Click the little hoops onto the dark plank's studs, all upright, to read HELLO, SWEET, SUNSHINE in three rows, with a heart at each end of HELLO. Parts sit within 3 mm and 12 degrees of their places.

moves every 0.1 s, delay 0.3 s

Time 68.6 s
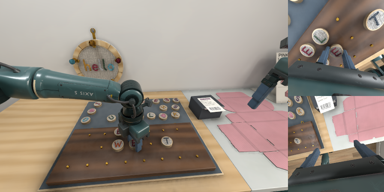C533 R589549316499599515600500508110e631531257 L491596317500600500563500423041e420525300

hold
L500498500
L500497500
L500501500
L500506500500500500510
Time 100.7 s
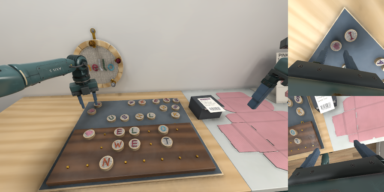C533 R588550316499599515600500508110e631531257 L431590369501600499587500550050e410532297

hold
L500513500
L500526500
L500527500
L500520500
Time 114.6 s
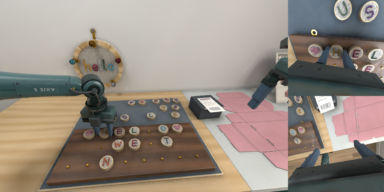C533 R588550316499599515600500508110e631531257 L460596330500600500600500494041e399525289

hold
L501496500500500500510
L501496500500500500509
hold
hold
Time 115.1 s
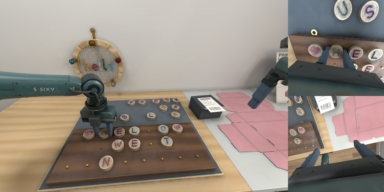C533 R589549316499599515600500508110e631531257 L460596329500600500600500494040e399525289

L499499500
L499486500
L500474502500499500500
L500478510500496500500
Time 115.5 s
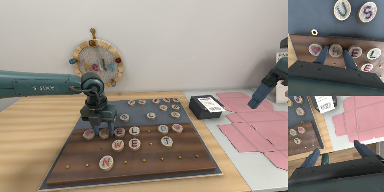C533 R588549316499599515600500508110e631531257 L460595329500600500600500494049e399525289

L500489520500493500500
L500497530500490500500
L501500536500488501500
L501504538500488501500
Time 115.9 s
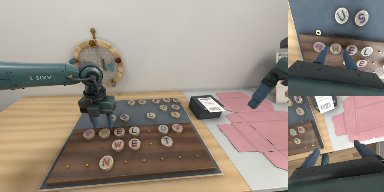C533 R588549316499599515600500508110e631531257 L460587332500600500600500498049e399522288

L500508538500489500500e523506514
L500509531501490500500
L500508522501491500500
L500504511501494500500
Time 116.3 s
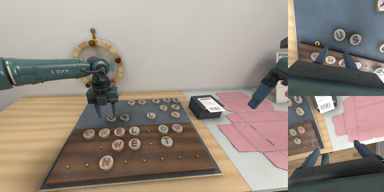C533 R588549316499599515600500508110e631531257 L460587348500600499599500515049e407524294

hold
hold
hold
hold
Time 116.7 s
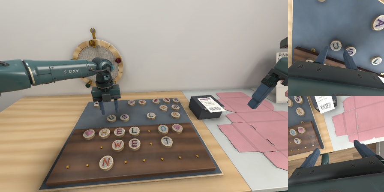C533 R588550316499599515600500508110e631531257 L460590356500600500597500526049e414526298

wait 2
L500513500
L500526500
L499527500
L500519500
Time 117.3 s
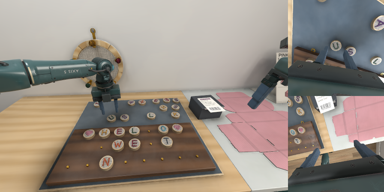C533 R588550316499599515600500508110e631531257 L460590356500600500597500526049e414526298

L500510500
L500504500
hold
L500500500500500500481
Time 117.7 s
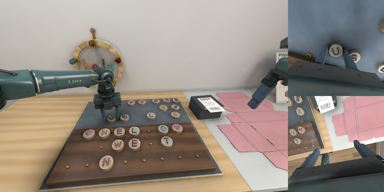C533 R589550316499599515600500508110e631531257 L460600356500600500597500526049e414531299

hold
hold
hold
hold
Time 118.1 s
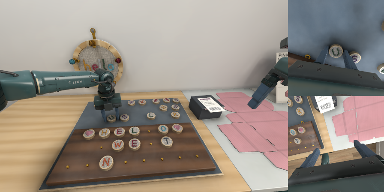C533 R589550316499599515600500508110e631531257 L460601356500600500597500526043e414531299

hold
L500497500
L500485500
L500473498500501500500
L499471488500506500500
L498474475500510500500
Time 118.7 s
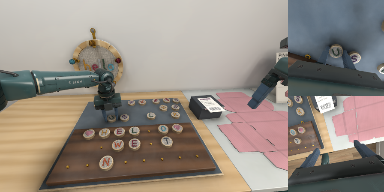C533 R589550316499599515600500508110e631531257 L460600356500600500597500526041e414531299

L497481463499513500500e477483483
L497489455499515500500
L497496452499515500500
L497499452499515500500
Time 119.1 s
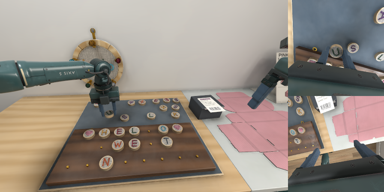C533 R588550316499599515600500508110e631531257 L460589350500600501598500518041e409525295

L497500452499516500500
L497500452499516500500e479496481
L497500451499516500500e480496481
L497500452499515500500e482500483
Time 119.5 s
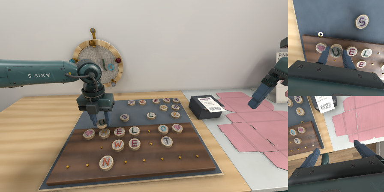C533 R589549316499599515600500508110e631531257 L459586330500600500600500495041e398521287

L498500462499514500500e487500487
L498500473499512500500
L499500486499507500500
hold
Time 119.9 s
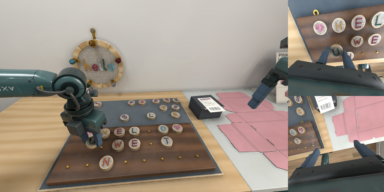C533 R588549316499599515600500508110e631531257 L457586309500600501596500472041e389520279

hold
hold
hold
hold
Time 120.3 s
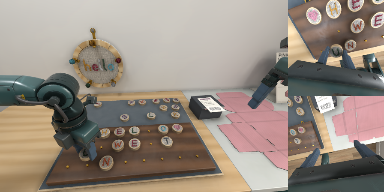C533 R589549316499599515600500508110e631531257 L457586302500600500592500460041e387520276

hold
L497511494
L495521489
L496521492500501499500
L499515497
L500511500
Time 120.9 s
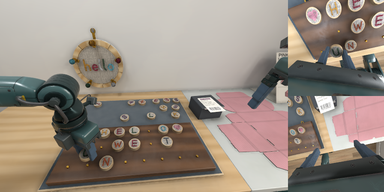C533 R588549316499599515600500508110e631531257 L456588301500600500592500461041e386521276

L500509500
L500510500
L500511500
L500511500500500500500
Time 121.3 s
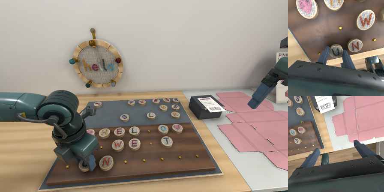C533 R588549316499599515600500508110e631531257 L455595299500600499592499460041e385525276

L500508500
L500502499e501497500
L500497499
L500495499
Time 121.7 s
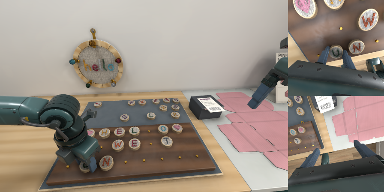C533 R588550316499599515600500508110e631531257 L455597299500600500592500460041e385526277

hold
L500496500
hold
L500496500500500500510
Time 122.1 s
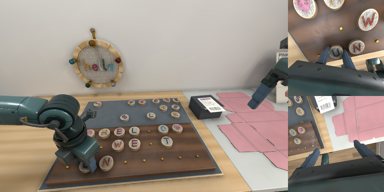C533 R589550316499599514600500508110e631531257 L455597299500600500592500460041e385525276

L500496500500500500509
hold
hold
L500498500
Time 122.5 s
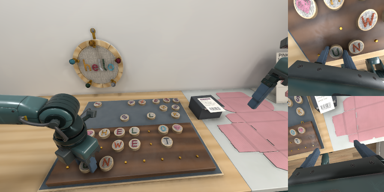C533 R588550316499599515600500508110e631531257 L455596299500600500592500460049e385525276

L500486500
L499475503500499500500
L497478515501495500500
L493487529503490499500
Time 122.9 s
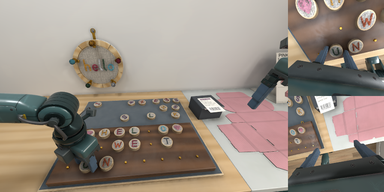C533 R588550316499599515600500508110e631531257 L455595299500600500592500460050e385525276

L490495542504488499500e502499502
L488499551504486499500e506500507
L487501556505485499500e509501510
L487502556505486500500
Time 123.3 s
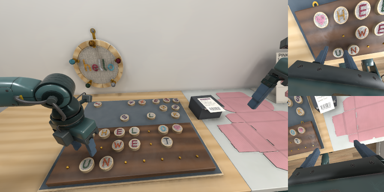C533 R588550316499599515600500508110e631531257 L453586307501600503595500469050e385522274

L486501556505486500500
L487500556505485500500
L487500556505485500500
L487500556505486500500e521502519
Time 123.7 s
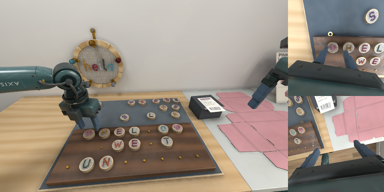C533 R588549316499599515600500508110e631531257 L447586332501600509600500490050e388522279

L486501556506486501500
L486501556506486502500
L486503556505485502500
L487505554505485501500
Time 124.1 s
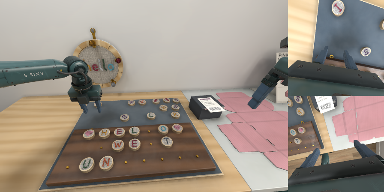C533 R588549316499599515600500508110e631531257 L441586356498599516599500513050e396524286

L490507544505487501500
L493508531504489502500
L496506517503493502500
hold
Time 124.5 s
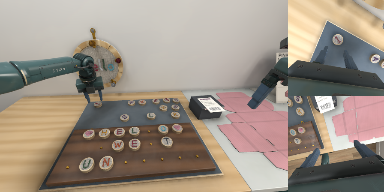C533 R588550316499599515600500508110e631531257 L435588379493597521594500534050e410529297

L500500501501500500500
hold
L500500500
hold
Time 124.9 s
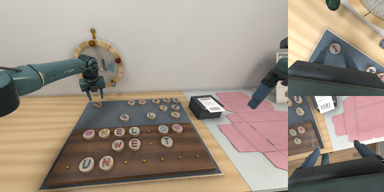C533 R589550316499599515600500508110e631531257 L433589385489597523591500542050e418533301

hold
L500513500
L500525500
L500526500
L500519499
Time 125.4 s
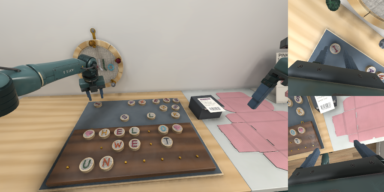C533 R589550316499599515600500508110e631531257 L433589386489597524591500542050e418533301

L501510499
hold
L500500500
L500500500500500500480
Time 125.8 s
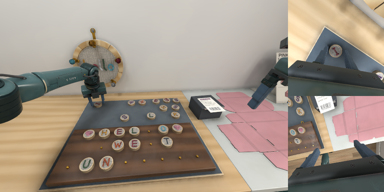C533 R588550316499599515600500508110e631531257 L433599385489597524591500542050e417537301

hold
hold
hold
hold
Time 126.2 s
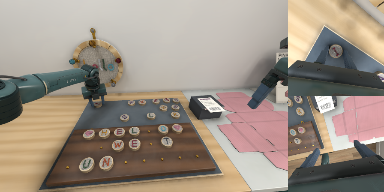C533 R588550316499599515600500508110e631531257 L433600385489597523591500542043e417538301

hold
L500498500
L500485500
L502472499500501500500
L509470491500505500500
L519475482500509500500
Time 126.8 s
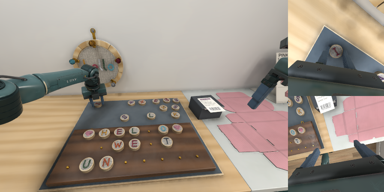C533 R589550316499599515600500508110e631531257 L433600385489597523591500542041e417538301

L527483473500512500500e484478489
L534490467499513500500
L536495464499514499500
L536498463499514499500
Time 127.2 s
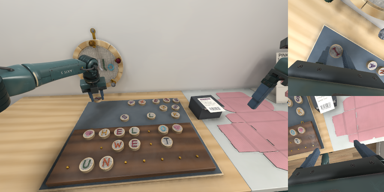C533 R589550316499599515600500508110e631531257 L438588381491596525594500535041e414530299

L536500464500514500500
L537501464500514500500
L537500464499514499500
L537500464499514499500
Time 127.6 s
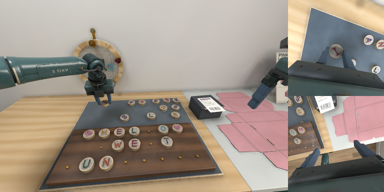C533 R589549316499599515600500508110e631531257 L453585366496597526599500515041e408524294

L537500464500513500500
L537499464500514500500e510492502
L537499463499514500500e512490502
L537500463499514500500
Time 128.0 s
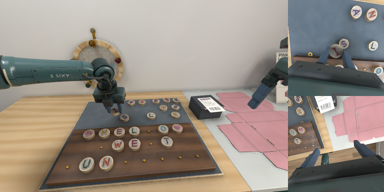C533 R589549316499599515600500508110e631531257 L470585350502597526600500493041e408521293

L537500464500514500500
L537500464500514499500
L536500464499514499500
L536500463499514500500
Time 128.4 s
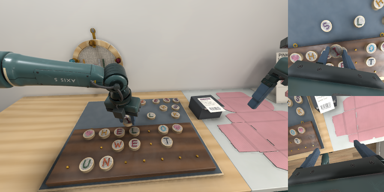C533 R588549316499599515600500508110e631531257 L486585334507597525596500473041e413518294

L537500463500514500500
L535499465500513499500e529492503
L529499471500513499500e524495502
L521500479500511500500
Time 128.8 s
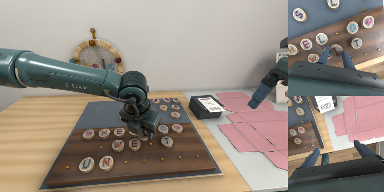C533 R589549316499599515600500508110e631531257 L502585318512597522588500453041e423516297

L511501489500507500500
hold
hold
hold
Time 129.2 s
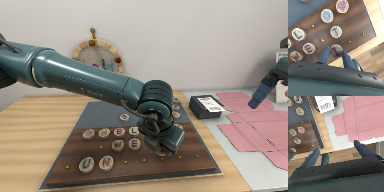C533 R588549316499599515600500508110e631531257 L515585305516597520578500437041e433514299

hold
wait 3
L499510500500499500500
L498520500500498500500
L499520499
